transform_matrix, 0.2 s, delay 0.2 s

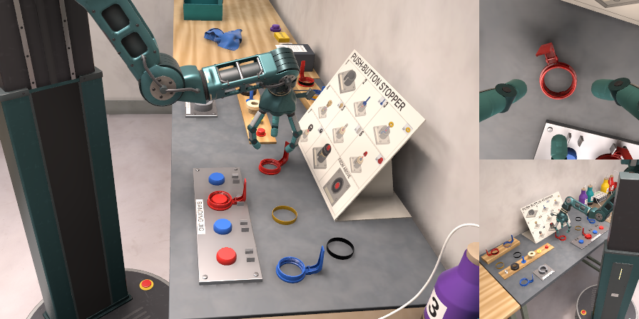R 222 427 889, 0 0 -100, 67 -74 0, 74, tips 0 -45 152, 39 23 152, -39 22 152. Base. Camera 905 -339 1486, -61 58 -54, 66 75 5
matrix: 0.743 0.670 -0.002 0.222 0.670 -0.743 -0.002 0.427 -0.003 0.000 -1.000 0.889; gripper: 0.074; thumb: 0.000 -0.045 0.152; index: 0.039 0.023 0.152; middle: -0.039 0.022 0.152
base: 0.000 0.000 0.000

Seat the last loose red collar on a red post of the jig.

matrix: 0.742 0.670 -0.003 0.222 0.670 -0.742 0.000 0.426 -0.002 -0.002 -1.000 0.883
base: 0.000 0.000 0.001
